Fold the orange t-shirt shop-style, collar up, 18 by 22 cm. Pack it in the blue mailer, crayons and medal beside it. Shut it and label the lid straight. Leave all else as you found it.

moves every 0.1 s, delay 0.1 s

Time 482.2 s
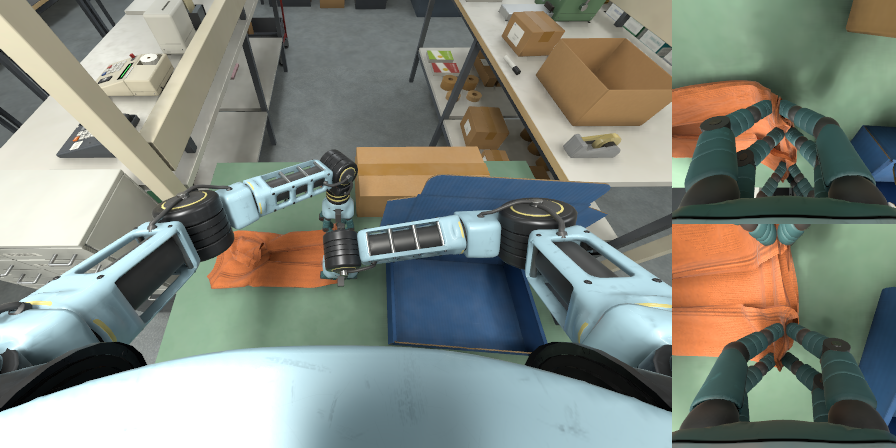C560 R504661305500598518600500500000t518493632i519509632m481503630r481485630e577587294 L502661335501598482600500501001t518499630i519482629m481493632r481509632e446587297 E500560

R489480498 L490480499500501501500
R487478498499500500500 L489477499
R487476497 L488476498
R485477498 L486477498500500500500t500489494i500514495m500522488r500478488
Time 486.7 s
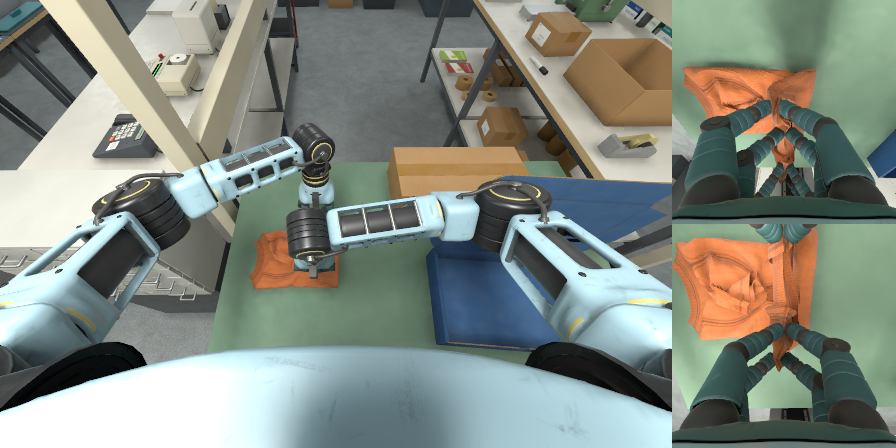C560 R491644304500599517600500501000t518493632i519509632m481503630r481485630e566583299 L490644335500598483600500500001t518499630i519482629m481493632r481509632e430582298 E500560

B500508500
B500508500
B500508500
B500507500
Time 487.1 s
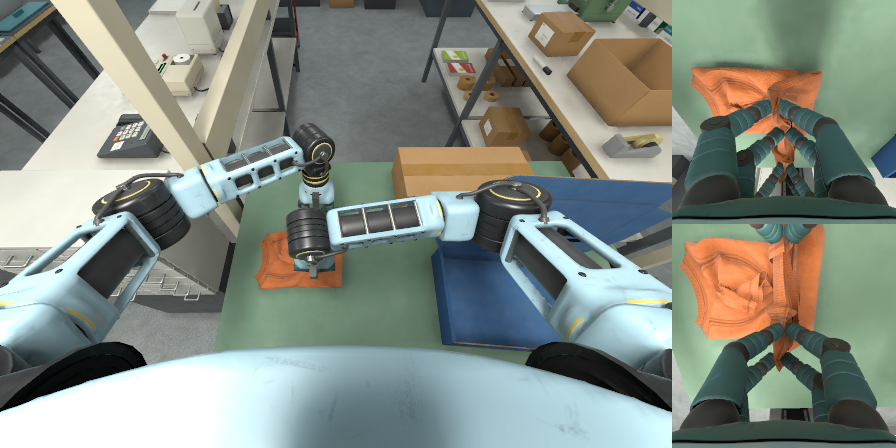C560 R491644304500599517600500501000t518493632i519509632m481503630r481485630e566583299 L490644335500598483600500500001t518499630i519482629m481493632r481509632e430582298 E500560

B500506500
B500505500
B500504500
B500503500
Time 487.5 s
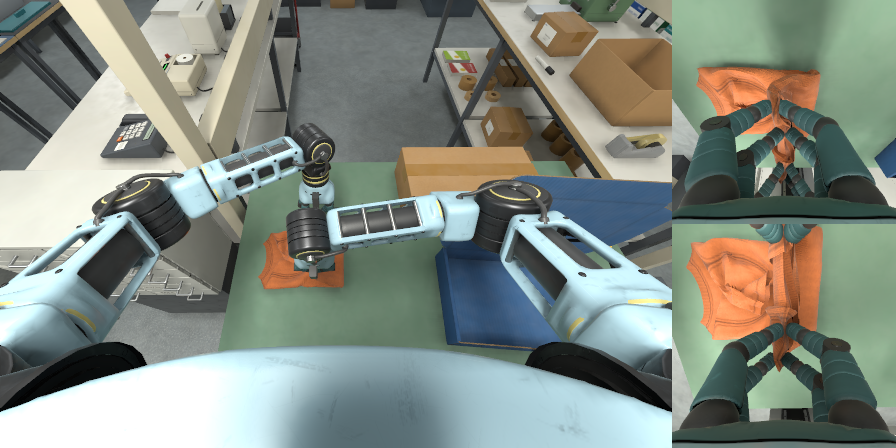C560 R491644304500599517600500501000t518493632i519509632m481503630r481485630e566583299 L490644335500598483600500500001t518499630i519482629m481493632r481509632e430582298 E500560

hold
B500501500
hold
hold
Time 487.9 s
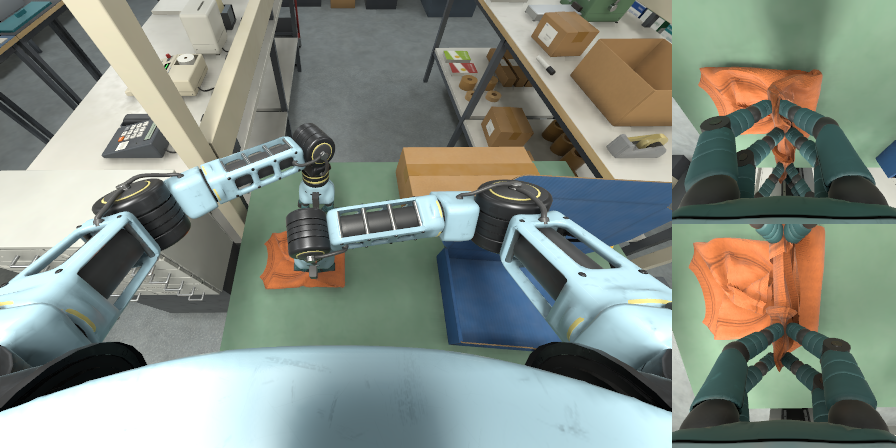C560 R491644304500599517600500501000t518493632i519509632m481503630r481485630e567583299 L490644335500598483600500500001t518499630i519482629m481493632r481509632e430582298 E500560

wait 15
R496501499500500501500 L496501499
R491502499 L491502499500500501500
R486504498500500502500 L486503498500500502500
R484504498500500503500 L484504498500500503500
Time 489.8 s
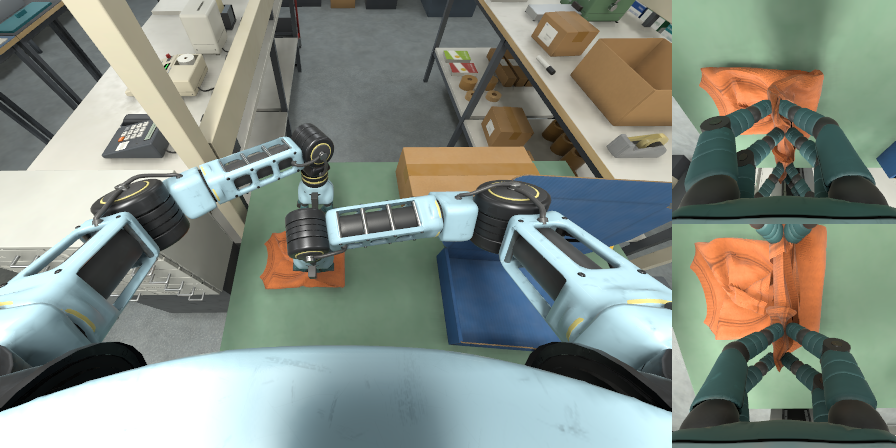C560 R489645304500599517600500501000t518493632i519509632m481503630r481485630e565583299 L489645335500598483600500500001t518499630i519482629m481493632r481509632e429582297 E500560

R483505498500500504500 L482505499
R482505499 L482505499500500503500
R481506499501501504500 L481505499500500503500
R480506498501501504500 L480506498500500503500
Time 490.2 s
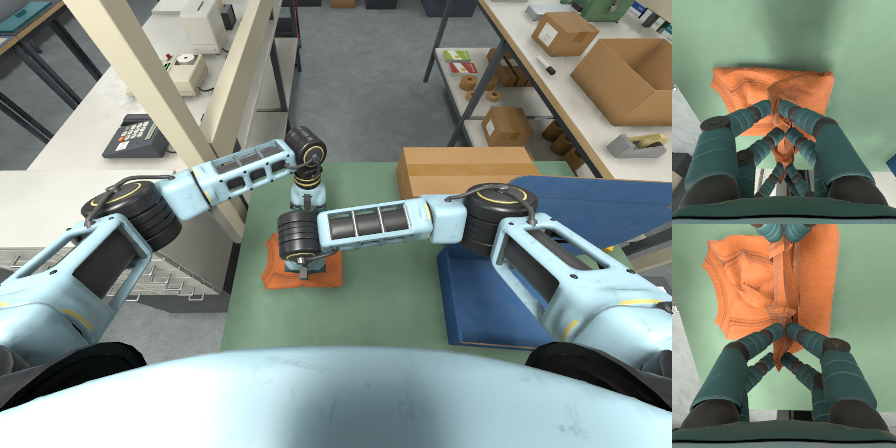C560 R483646304496599517600504501000t518493632i519509632m481503630r481485630e561585298 L483647335497598482600503500001t518499630i519482629m481493632r481509632e426582296 E500560

R480507498501501504500 L479506498500500503500
R479507498500500504500 L479508498500499503500
R481510499500500504500 L481510499500500503500
R482512499500500504500 L482512499500500503500
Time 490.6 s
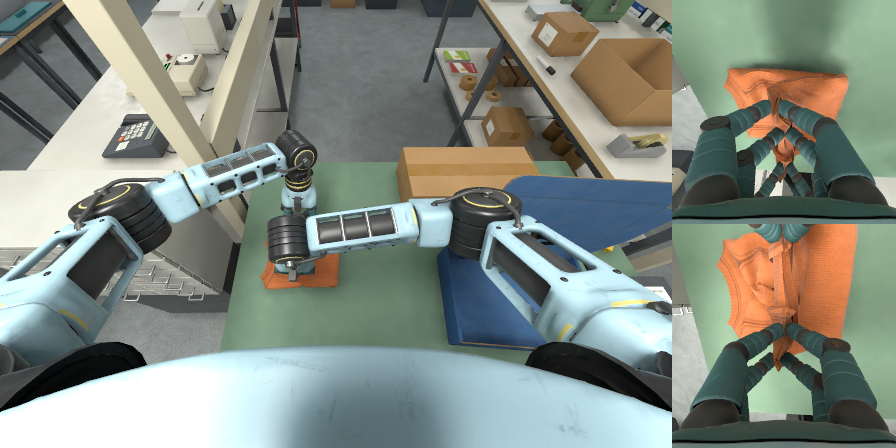C560 R478649304493598517600507500000t518493632i519509632m481503630r481485630e557586297 L477648335494598482600506500001t518499630i519482629m481493632r481509632e423583295 E500560

R484514499500500504500t500517491i500475487m500482489r500518492 L484514499500500503500
R484515498500500504500t500519490i500472484m500479487r500521490 L484514499501500503500
R485515498500500504500t500522488i500469481m500476484r500524488 L485514499501500503500
R485514498501500504500t500524486i500466478m500473481r500528485 L485514498501500503500
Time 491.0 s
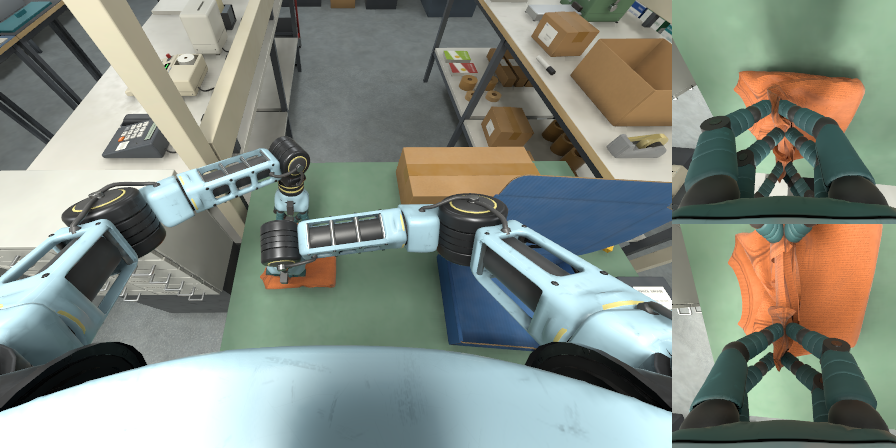C560 R472653304489598517599511500000t518493632i519509632m481503630r481485630e553588296 L471653335491598482600509500001t518499630i519482629m481493632r481509632e421583294 E500560

R487513498501500504500t500526484i500463475m500470478r500530482 L486513498500500503500
R487512498t500527483i500462473m500469476r500532481 L487513499
R488511499500500503500t500524485i500465477m500472480r500529484 L488511499500500502500
R490510499500500503500t500519490i500473484m500479487r500520490 L489510499500500502500
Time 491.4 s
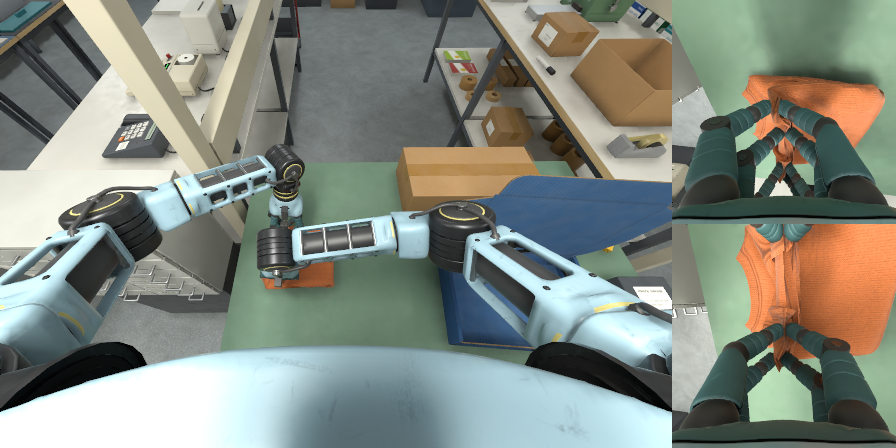C560 R466658304485597518599515500000t518493632i519509632m481503630r481486630e549590293 L466658334488598482599512500001t518499630i519482630m481493632r481509632e419585293 E500560

R493507499t500515493i500479489m500485492r500514494 L493507499
hold
hold
hold
